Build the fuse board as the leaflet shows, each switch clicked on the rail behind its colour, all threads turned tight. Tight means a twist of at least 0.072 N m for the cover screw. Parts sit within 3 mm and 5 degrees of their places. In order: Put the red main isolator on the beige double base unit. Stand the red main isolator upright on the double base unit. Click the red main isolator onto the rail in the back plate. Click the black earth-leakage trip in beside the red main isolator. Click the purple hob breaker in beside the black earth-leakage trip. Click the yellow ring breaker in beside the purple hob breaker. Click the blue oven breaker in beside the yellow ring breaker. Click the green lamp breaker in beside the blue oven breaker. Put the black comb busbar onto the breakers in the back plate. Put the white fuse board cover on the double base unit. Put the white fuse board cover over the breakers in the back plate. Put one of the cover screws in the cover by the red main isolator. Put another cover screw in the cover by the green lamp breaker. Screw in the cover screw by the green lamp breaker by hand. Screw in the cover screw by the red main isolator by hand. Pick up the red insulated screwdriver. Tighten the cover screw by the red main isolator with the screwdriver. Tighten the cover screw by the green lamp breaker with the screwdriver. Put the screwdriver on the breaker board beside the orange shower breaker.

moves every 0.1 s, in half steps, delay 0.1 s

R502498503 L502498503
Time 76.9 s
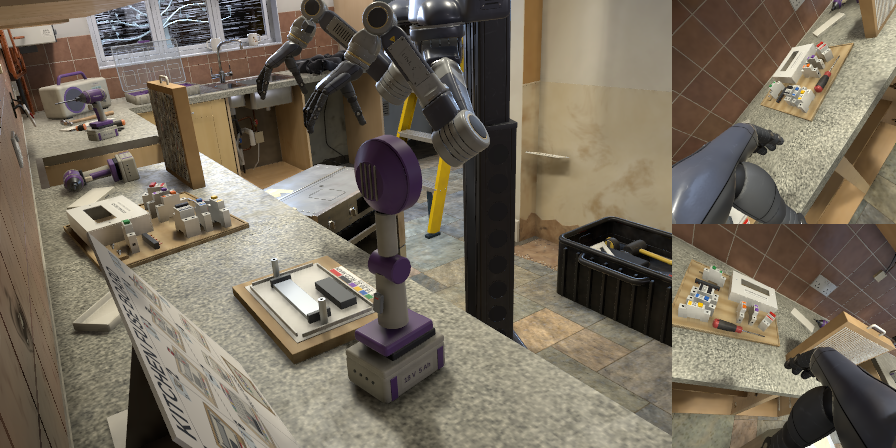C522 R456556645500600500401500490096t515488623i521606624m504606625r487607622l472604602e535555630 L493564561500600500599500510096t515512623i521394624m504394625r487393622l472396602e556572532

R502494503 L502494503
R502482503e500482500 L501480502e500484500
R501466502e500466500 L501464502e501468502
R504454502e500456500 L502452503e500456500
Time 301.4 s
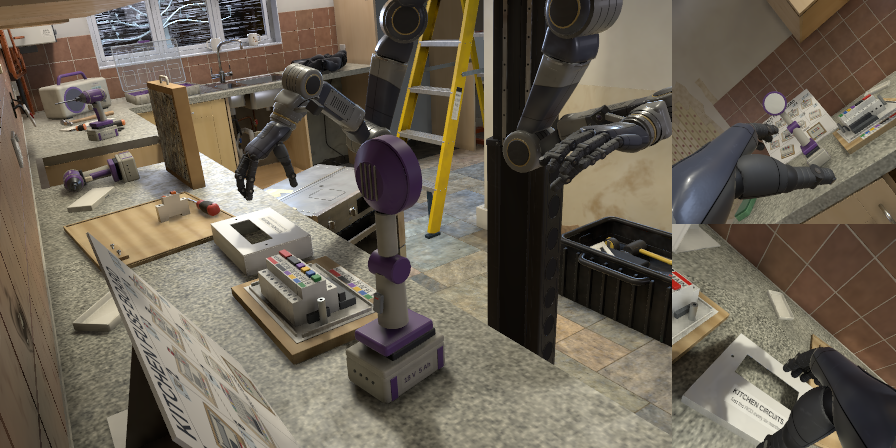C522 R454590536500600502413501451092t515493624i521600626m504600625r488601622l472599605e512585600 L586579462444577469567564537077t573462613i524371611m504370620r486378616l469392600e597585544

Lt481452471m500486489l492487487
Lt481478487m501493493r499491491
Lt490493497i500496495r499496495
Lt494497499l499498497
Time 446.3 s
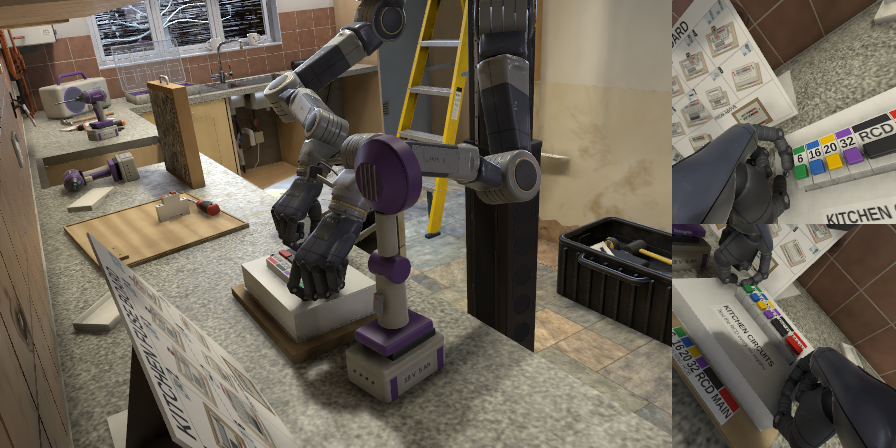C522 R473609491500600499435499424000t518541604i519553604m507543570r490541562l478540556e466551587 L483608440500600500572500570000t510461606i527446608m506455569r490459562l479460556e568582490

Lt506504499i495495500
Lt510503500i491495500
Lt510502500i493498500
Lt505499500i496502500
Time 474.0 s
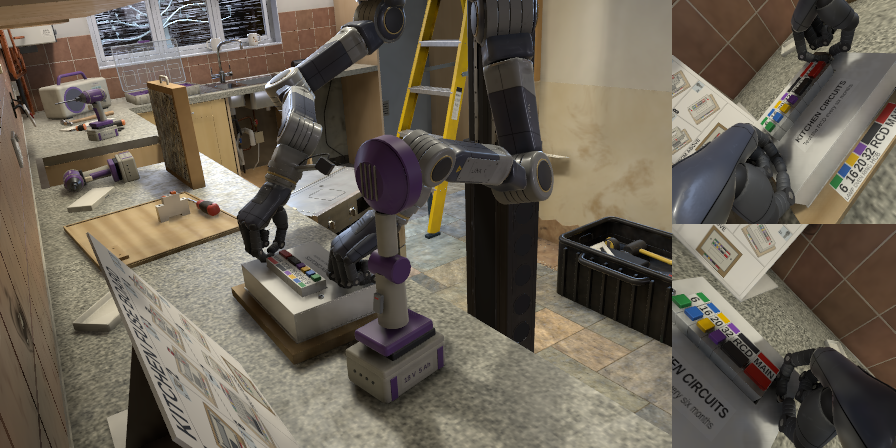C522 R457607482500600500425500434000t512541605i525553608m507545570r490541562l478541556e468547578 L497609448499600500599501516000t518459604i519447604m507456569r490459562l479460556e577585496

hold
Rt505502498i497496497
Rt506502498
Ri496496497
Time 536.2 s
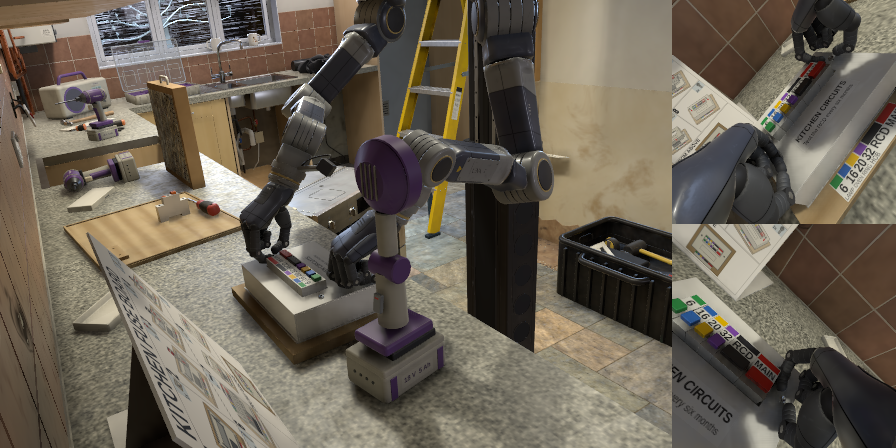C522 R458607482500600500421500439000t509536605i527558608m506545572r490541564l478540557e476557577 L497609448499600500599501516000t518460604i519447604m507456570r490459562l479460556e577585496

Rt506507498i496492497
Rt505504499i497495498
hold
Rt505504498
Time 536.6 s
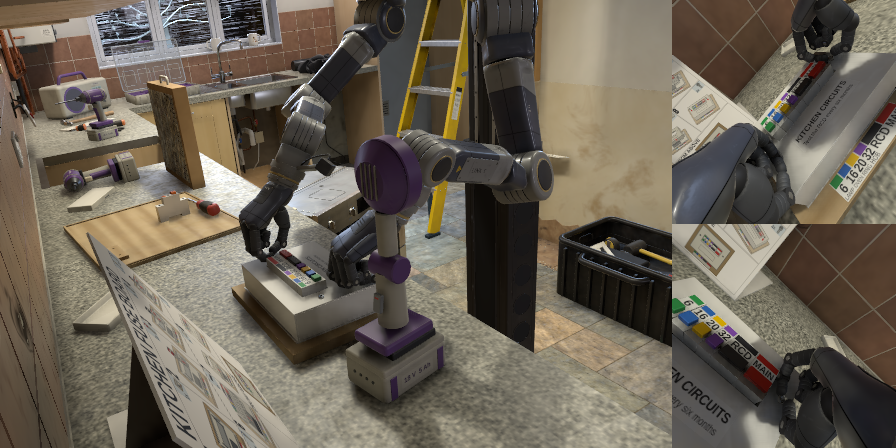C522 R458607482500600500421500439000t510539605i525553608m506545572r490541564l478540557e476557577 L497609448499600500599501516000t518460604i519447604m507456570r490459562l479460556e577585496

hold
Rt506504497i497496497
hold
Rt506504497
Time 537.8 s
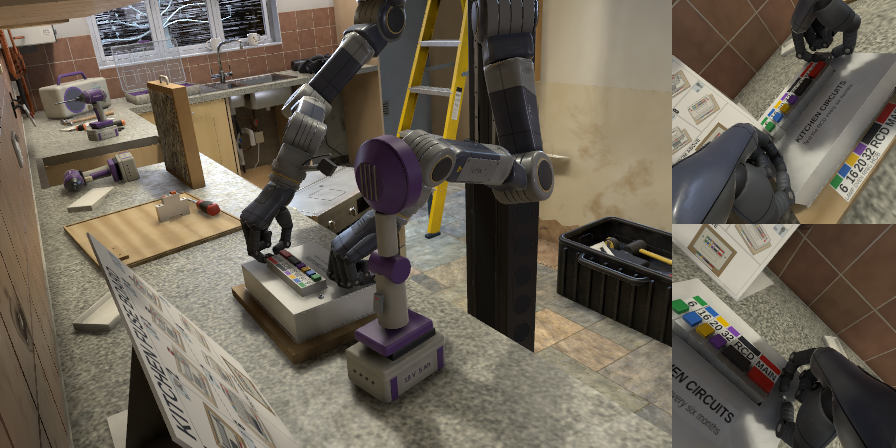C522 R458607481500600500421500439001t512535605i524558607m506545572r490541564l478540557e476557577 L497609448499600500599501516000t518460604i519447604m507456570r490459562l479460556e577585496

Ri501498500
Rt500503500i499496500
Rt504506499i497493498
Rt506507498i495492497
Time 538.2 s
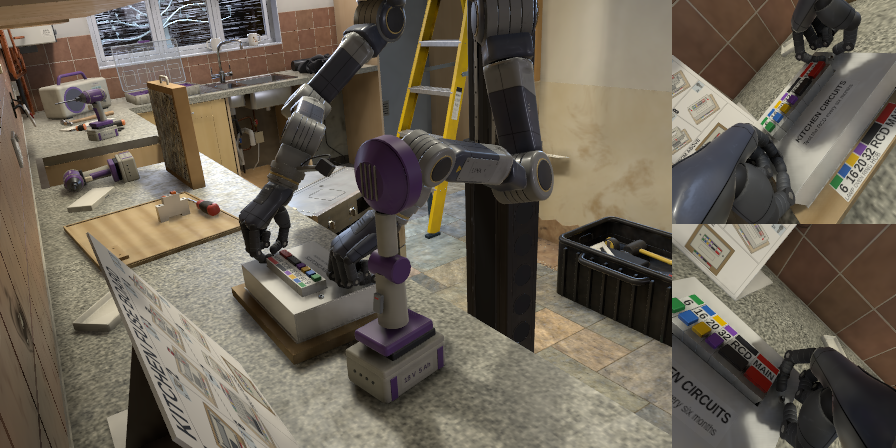C522 R458607482500600500421500439000t508536605i527557607m506545572r490541564l478540557e476557577 L497609448499600500599501516000t518460604i519447604m507456570r490459562l479460556e577585496

R504500500t506505499
hold
hold
hold
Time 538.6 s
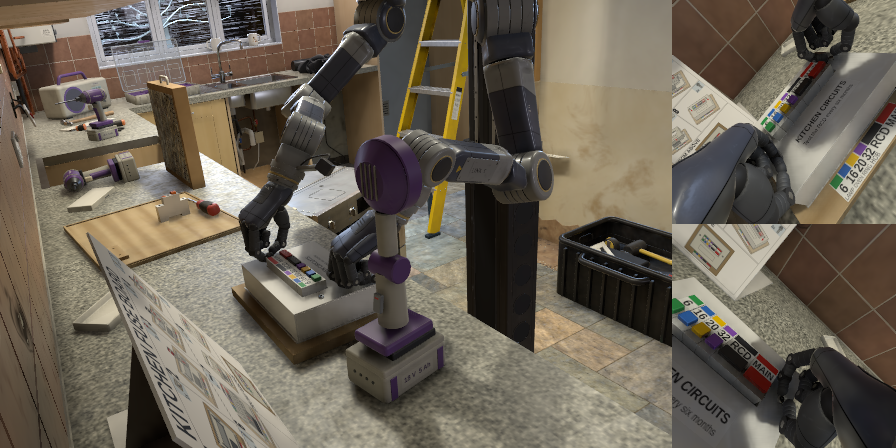C522 R458607482500600500421500439000t511539605i524554607m506545572r490541564l478540557e476557577 L497609448499600500599501516000t518460604i519447604m507456570r490459562l479460556e577585496

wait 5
Rt504504498
Rt501501499i500499499
Rt499497500i503502500
Rt498497500i503503500
Rt500496500i501504500
Rt504497499i497505500
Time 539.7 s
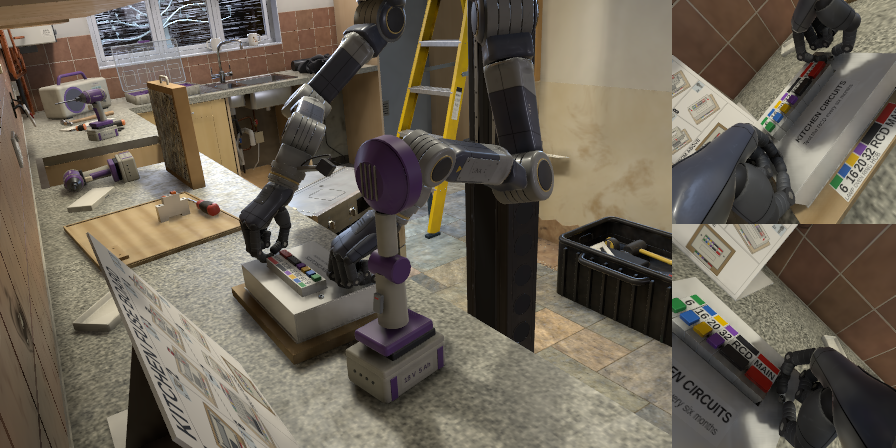C522 R458607482500600500421500439000t510537605i526555607m506545572r490541564l478540557e476557577 L497609448499600500599501516000t518460604i519447604m507456570r490459562l479460556e577585496

Rt507497500i495504501
Rt507498500i495503500
Rt499500501i501500500
Rt500499501i498501500m500499502r500499501l500500501
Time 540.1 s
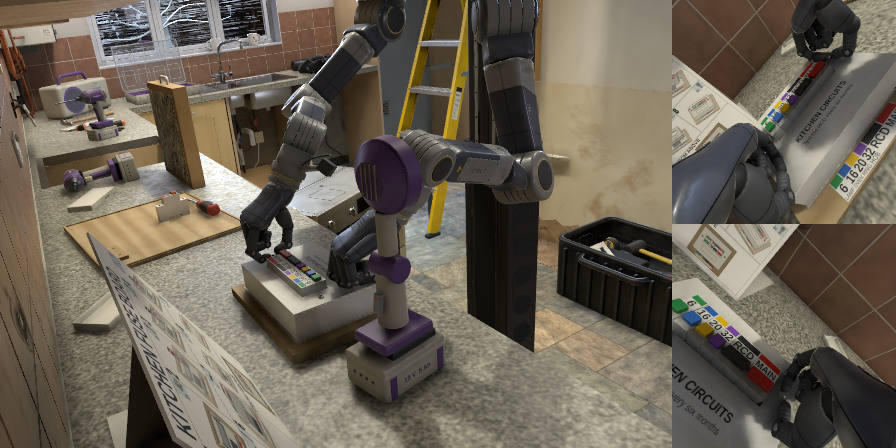C522 R458607482500600500421500439004t517534605i521560607m506545572r490541564l478540557e476557577 L497609448499600500599501516000t518460604i519447604m507456570r490459562l479460556e577585496

Rt501499502i497502501r500500502
Rt503498501m500499502r500500502
R501500502i498501500r500500501l501499501
R501502502
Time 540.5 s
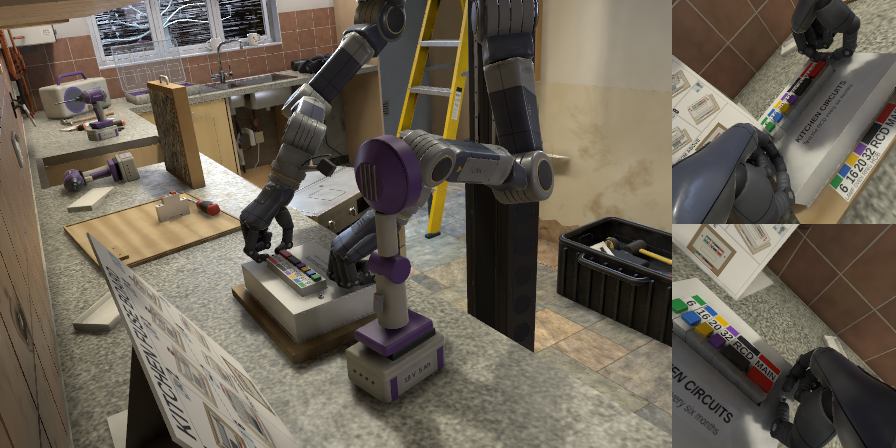C522 R458607482500600500421500439005t517533606i519562608m506544574r490541566l478540558e476557577 L497609448499600500599501516000t518460604i519447604m507456570r490459562l479460556e577585496

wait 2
R501500502
hold
Rt500504500i500496500
Rt500505500i500495500
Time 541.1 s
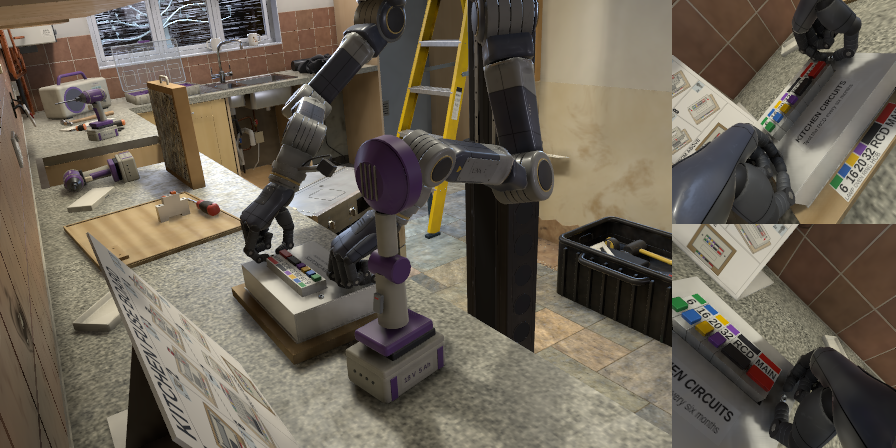C522 R458608482500600500421500439005t518532606i518562608m506544574r490540566l479539559e476557577 L497609448499600500599501516000t518460604i519447604m507456570r490459562l479460556e577585496

hold
Ri501495500
Rt500497500i500499500
Rt500499498i500498498m500500499r500500499
Rt501502498i501496497m500500497r500500497l500500497
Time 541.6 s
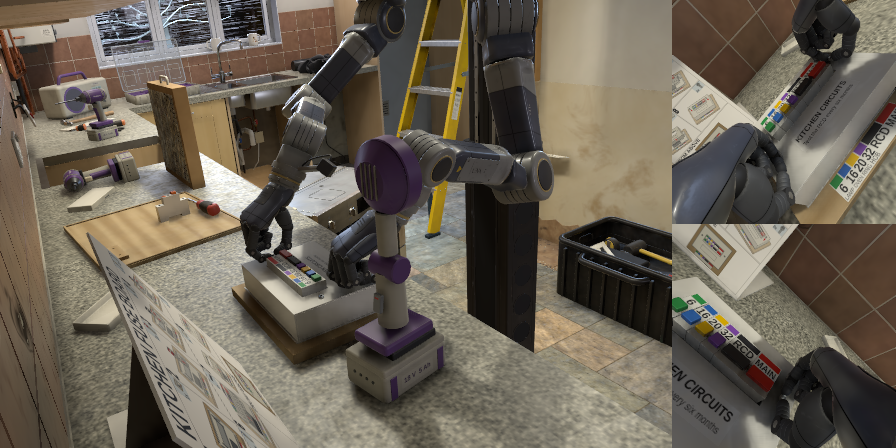C522 R458608482500600500421500439000t518535606i519557608m506543574r490540566l479539559e476557577 L497609447499600500599501516000t518460604i519447604m507456570r490459562l479460556e577585496

hold
Rt500503499i501496498m500500497r500500497l501500497
R501500502498500501500i500496498m500500497r500500497l501501498
Rm500500497r500500497l501501498
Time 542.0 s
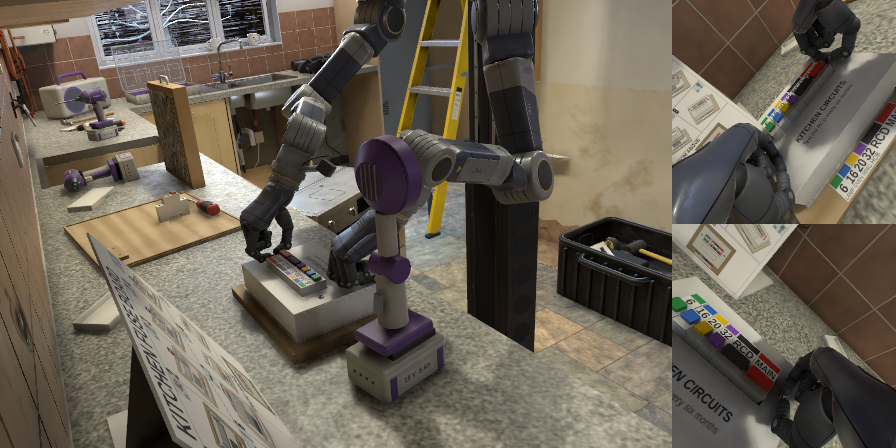C522 R458608482500600500421500439000t518536605i519556607m506544571r490540563l479540556e476557577 L497609447499600500599501516000t518460604i519447604m507456570r490459562l479460556e577585496

Rm500500497r500500497l500500498
Ri501495498m500500497r500500497l500500498
Rm500500497l500500498
Rm500500497r500501498l500501498
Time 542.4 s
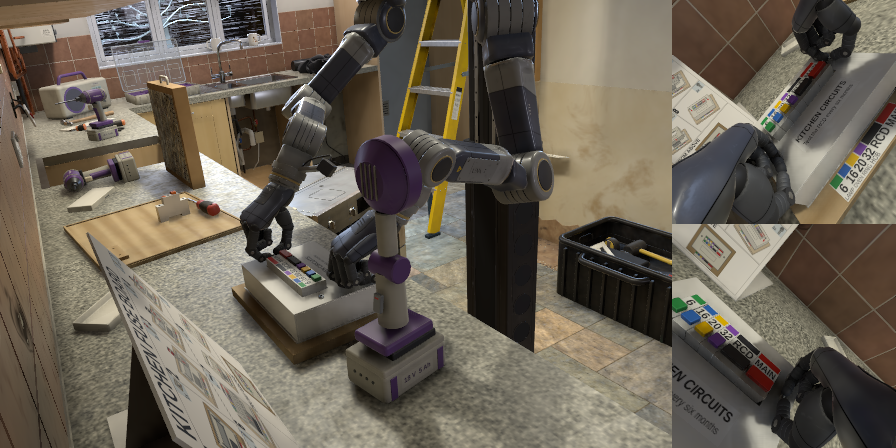C522 R458608482500600500421500439000t518537605i519556607m506544567r490540559l479540553e476558578 L497609448499600500599501516000t518460604i519447604m507456570r490459562l479460556e577585496

hold
Rm500501498r499501498l500501499
hold
hold
Rr500502499
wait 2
Ri500499499m500500501r500499501l500500501
Rt500498500i500504500m500500502r500498502l500499502
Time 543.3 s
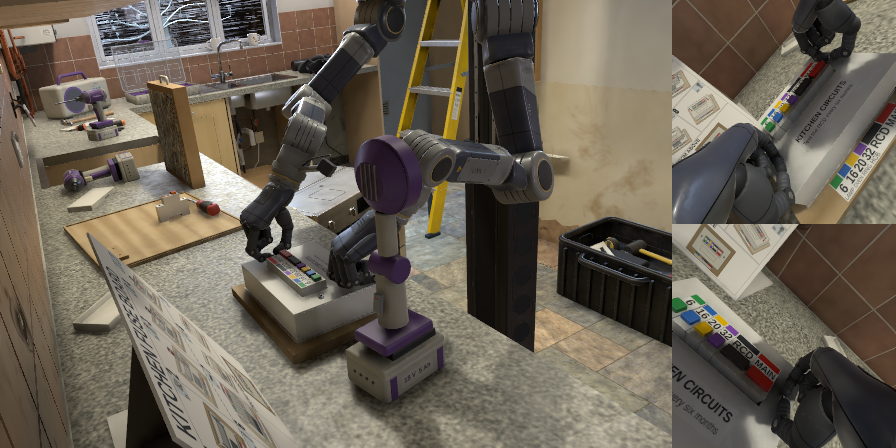C522 R458608482500600500421500439000t518537605i519556607m506545563r490543556l478541551e476558578 L497609448499600500599501516000t518460604i519447604m507456570r490459562l479460556e577585496

Rt499497500i501505500m500500503r500498503
Rt496498500i504503500m500500503l501499502
Rt492500500i507499500r500500502
Rt491502500i508496500m500500502r500500502l501500502
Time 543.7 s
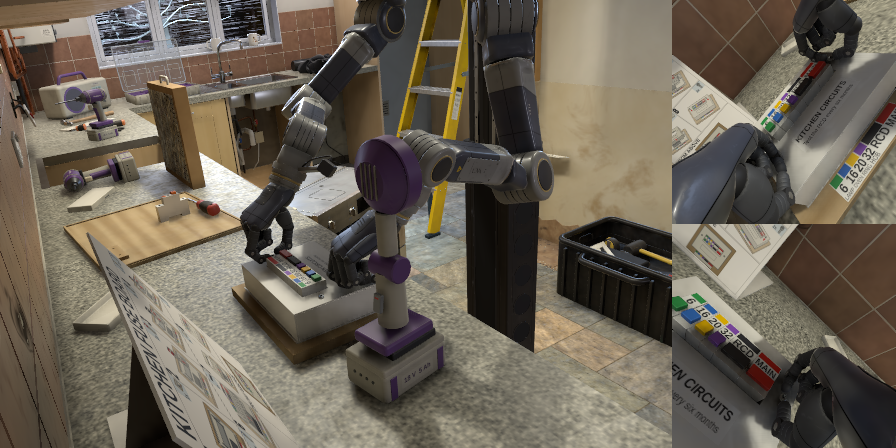C522 R458608482500600500421500439003t516534605i520560607m506545566r490541559l478540553e476558578 L497609448499600500599501516000t518460604i519447604m507456570r490459562l479460556e577585496

Rt494503500i505496500
Rt499504500i500495500m500500502
R503498498500500500500t504506499i497493498r500500501
Rt506507498i495492497l500500501
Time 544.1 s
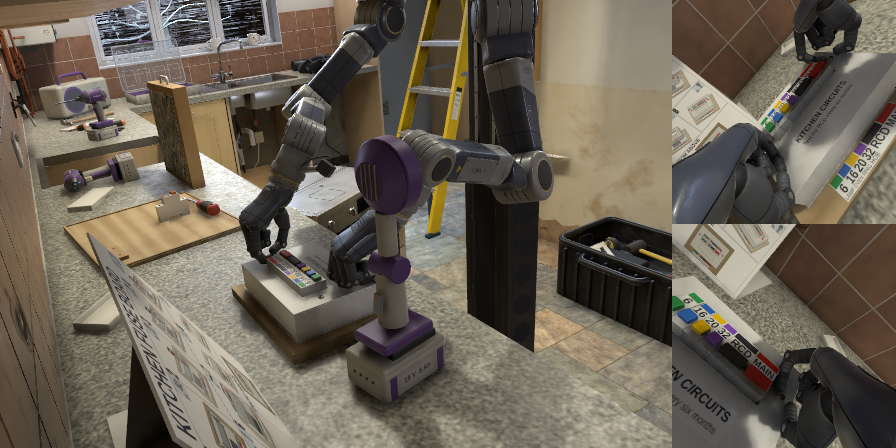C522 R458608482500600500421500439000t508537605i528557608m506545568r490541561l479540555e476558578 L497609448499600500599501516000t518460604i519447604m507456570r490459562l479460556e577585496

Rt505504499
Rt505503499
Ri497496498m500500501r500500501
R504500500t506502498
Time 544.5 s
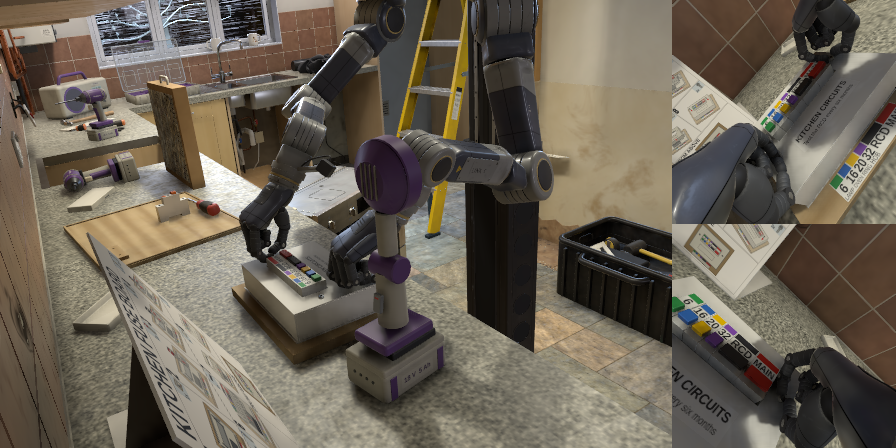C522 R458608482500600500420500439000t511541605i525553608m506545569r490541562l479540556e476557577 L497609448499600500599501516000t518460604i519447604m507456570r490459562l479460556e577585496

Rt507502498i497496497
Ri497496497
Rt508503498i497496497
hold
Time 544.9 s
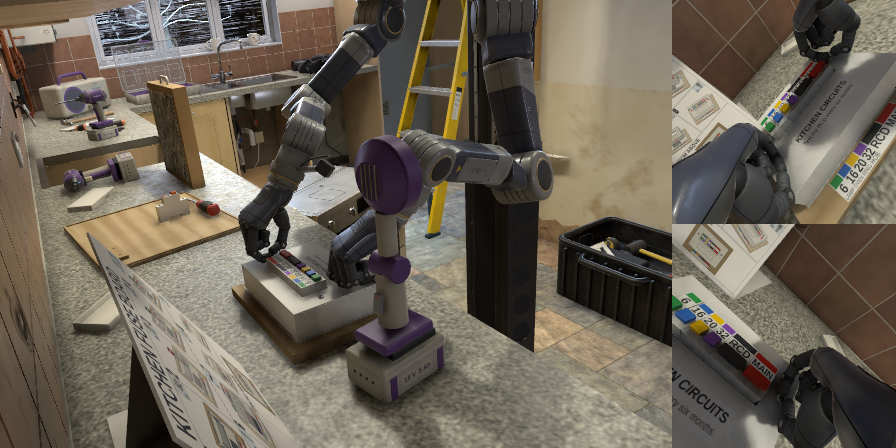C522 R457608482500600500420500440000t512539605i521554608m506545570r490541562l479540556e476558578 L497609448499600500599500516000t518460604i519447604m507456570r490459562l479460556e577585496

Ri499496498
Rt505497500i499503500
Rt504496500i499506500
Ri499506500
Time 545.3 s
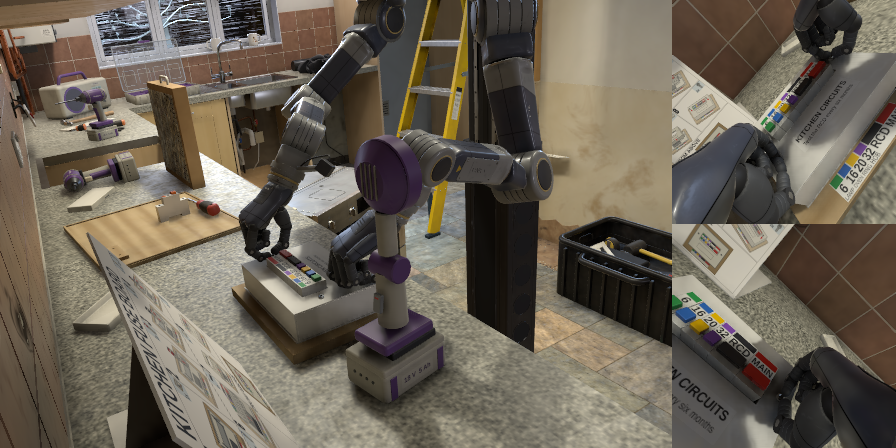C522 R458608482500600500421500439000t517537605i519556608m506545570r490541562l479540556e476558578 L497609448499600500599501516000t518460604i519447604m507456570r490459562l479460556e577585496

Rt498498500i502503500
Rt493500500i506500500
Rt490501500i509497500
Rt491502500i507496500
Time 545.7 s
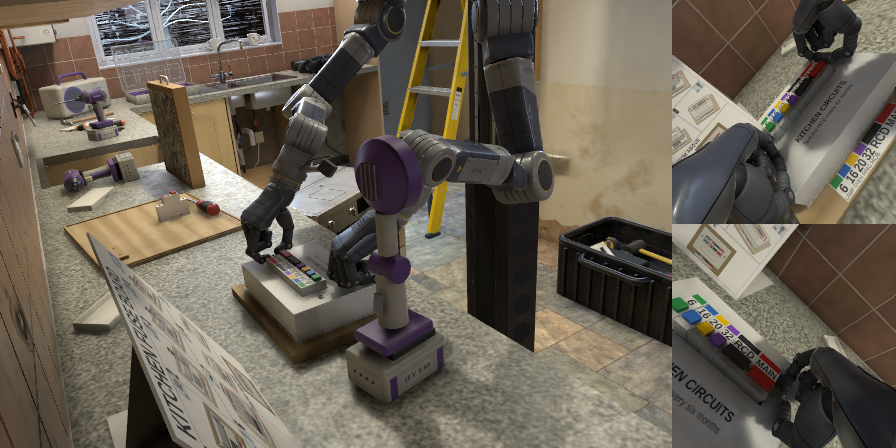C522 R458608482500600500421500439002t514535605i523560608m506545570r490541562l479540556e476558577 L497609448499600500599501516000t518460604i519447604m507456570r490459562l479460556e577585496

Rt496503500i502495500
Rt502506499i498493498
Rt505507498i495492497
Rt506505499
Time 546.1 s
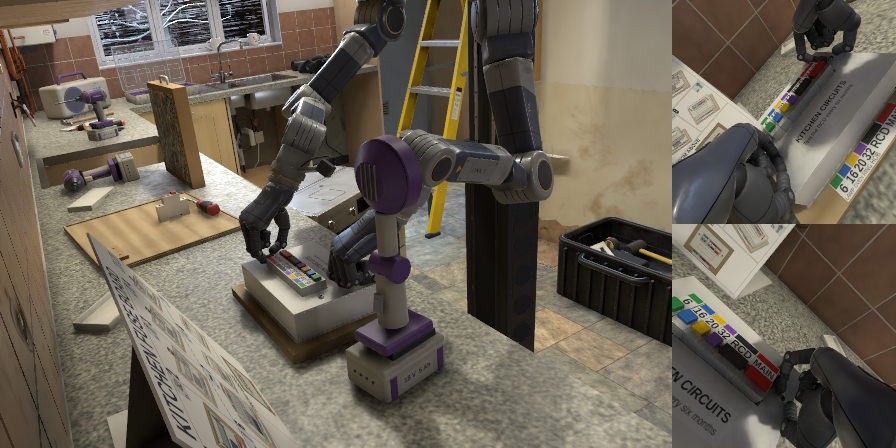C522 R458608482500600500420500440000t509538605i527555608m506545570r490541562l479540556e476558577 L497609447499600500599501516000t518460604i519447604m507456570r490459562l479460556e577585496

hold
Ri497496498
Rt505502499
Rt506502498i497496497
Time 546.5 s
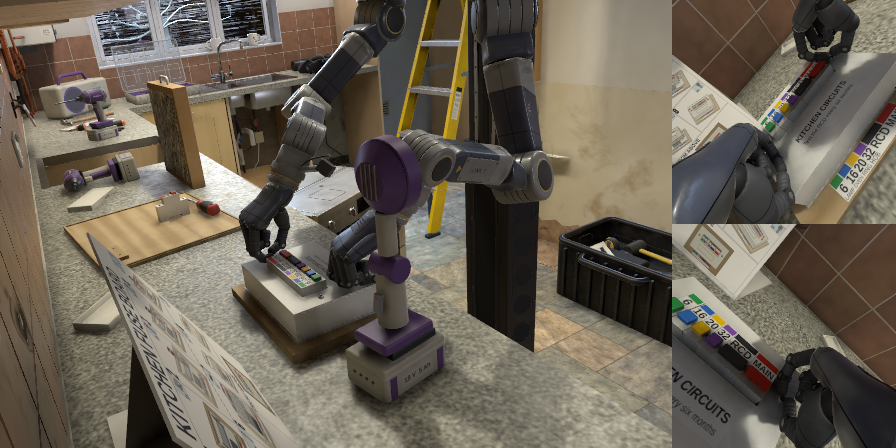C522 R458608482500600500420500439000t511541604i524554608m506545570r490541562l479540556e476557577 L497609447499600500599501516000t518460604i519447604m507456570r490459562l479460556e577585496

Rt507502498i497496497
Rt507502498i497496497
Rt507502498
Rt507503498
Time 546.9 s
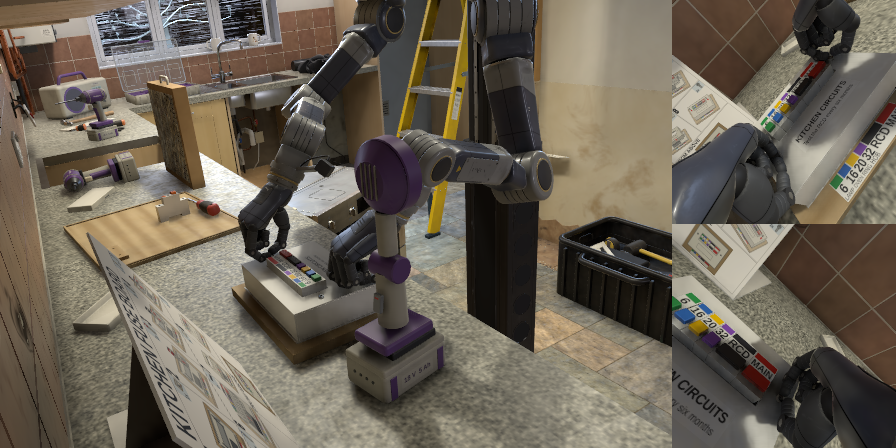C522 R457608482500600500420500440000t513540604i520554607m506545570r490541562l479540556e476558578 L497609448499600500599500516000t518460604i519447604m507456570r490459562l479460556e577585496

Rt505497500i499502500
Rt505496500i499505500
Rt504495500i499506500
Rt502497500i501505500
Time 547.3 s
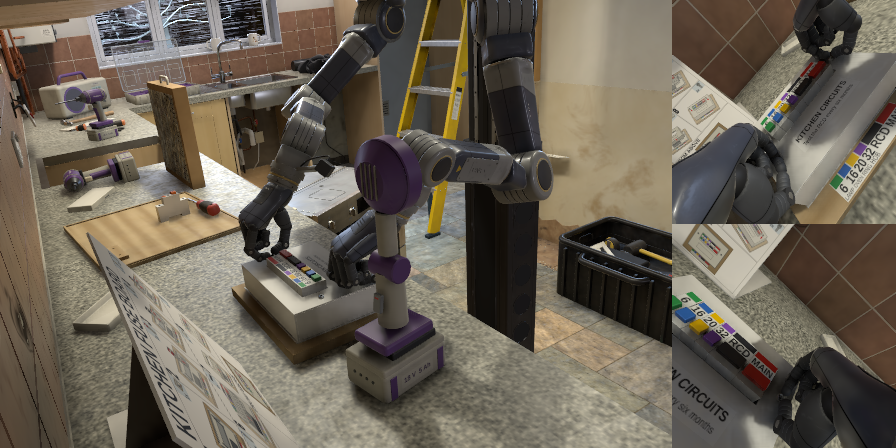C522 R457608483500600500420500440000t516537604i519556607m506545570r490541562l479540556e476558578 L497609448499600500599501516000t518460604i519447604m507456570r490459562l479460556e577585496

Rt495499500i504502500
Rt491501501i508498501
Rt490502501i508496501
Rt494503500i504495500
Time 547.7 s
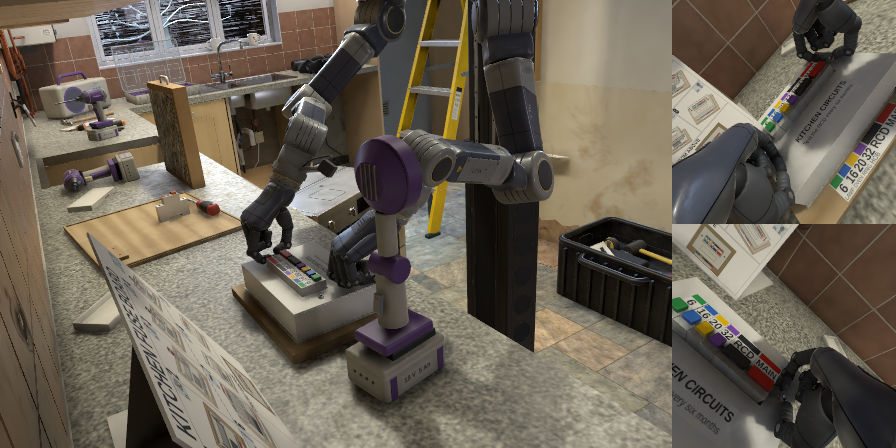C522 R458608482500600500421500439002t512535605i525559608m506545570r490541562l479540556e476558577 L497609448499600500599501516000t518460604i519447604m507456570r490459562l479460556e577585496

Rt500505499i500494498
Rt504507498i496492497
Rt506507498i495492497
Rt505503499i496495498
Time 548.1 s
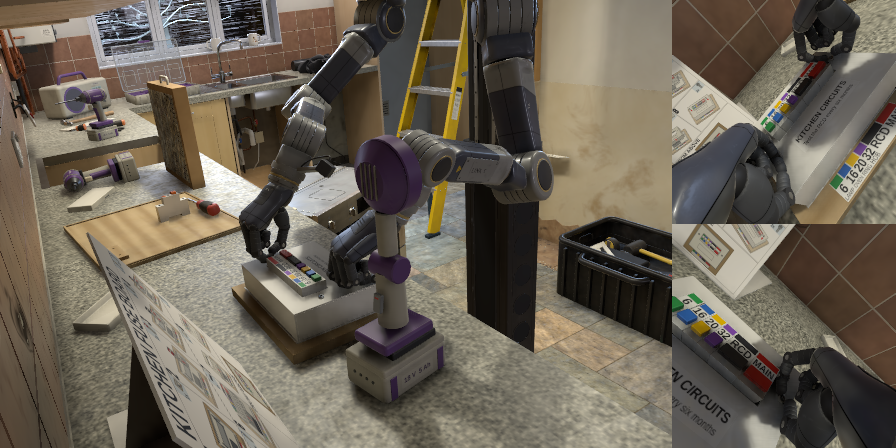C522 R458608482500600500420500440000t511541604i526553607m506545570r490541562l479540556e476558577 L497609447499600500599501516000t518460604i519447604m507456570r490459562l479460556e577585496

hold
Rt505501499i497496497
Rt506502499
Ri497496497
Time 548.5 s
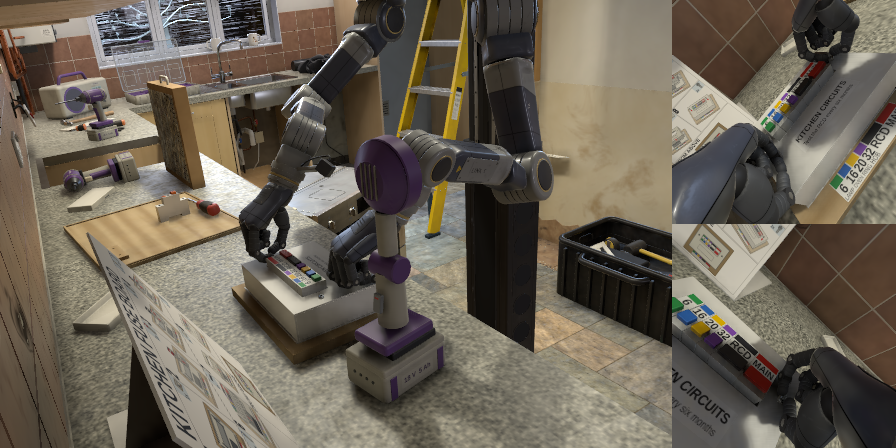C522 R458608482500600500420500439000t511541604i524554608m506545570r490541562l479540556e476557577 L497609447499600500599501516000t518460604i519447604m507456570r490459562l479460556e577585496

Rt507502498
Rt507502498i497496497
Rt507502498i498496498
hold
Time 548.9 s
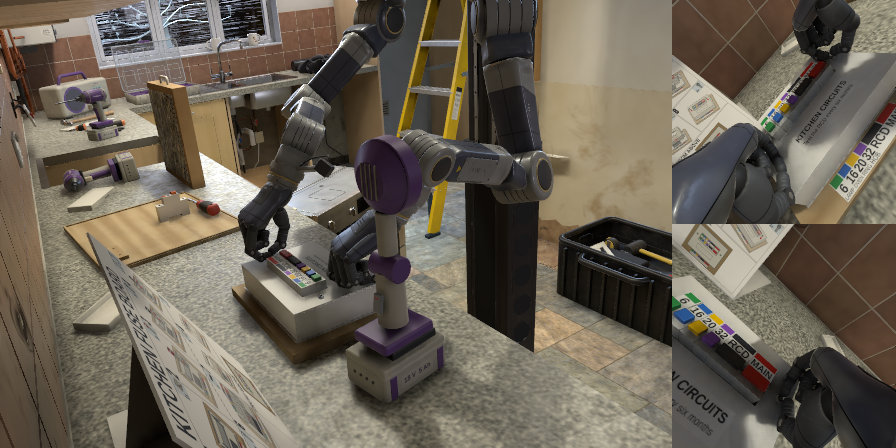C522 R457608482500600500420500440000t514540604i520554607m506545570r490541562l479540556e476557578 L497609448499600500599500516000t518460604i519447604m507456570r490459562l479460556e577585496

Rt504496501i499504501
Rt504495500i499507501
hold
Rt500497500i503504500
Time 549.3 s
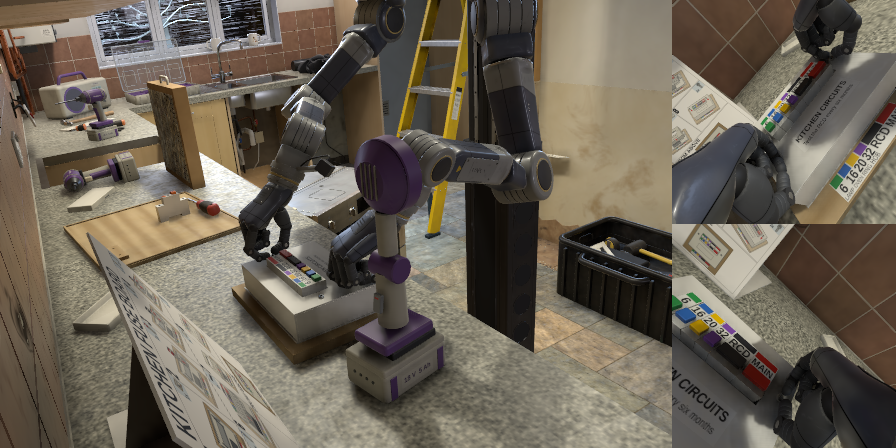C522 R458608482500600500421500439001t517536604i518558607m506545570r490541562l479540556e476558578 L497609448499600500599501516000t518460604i519447604m507456570r490459562l479460556e577585496

Rt493500500i507499500
Rt490502501i509496500
Rt492503500
Rt497504500i501495499
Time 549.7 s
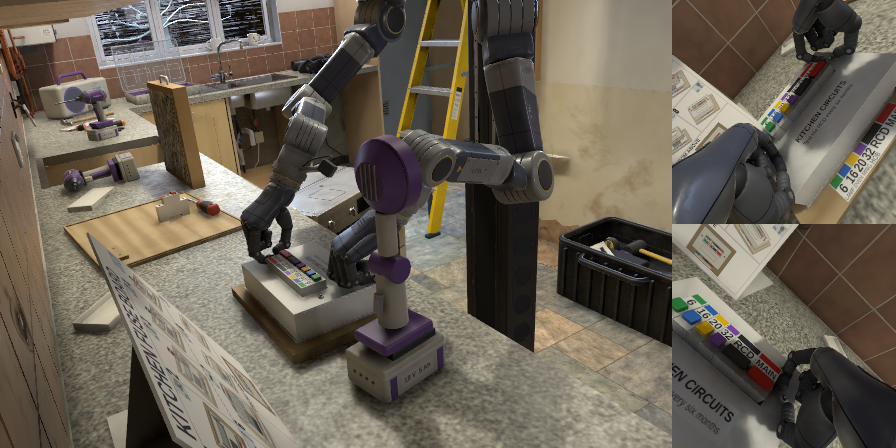C522 R458608482500600500421500439001t510536605i527558608m506545570r490541562l479540556e476558577 L497609448499600500599501516000t518460604i519447604m507456570r490459562l479460556e577585496

Rt503506499i497493498
Rt506507498i495492497
Rt506504499i496494498
hold
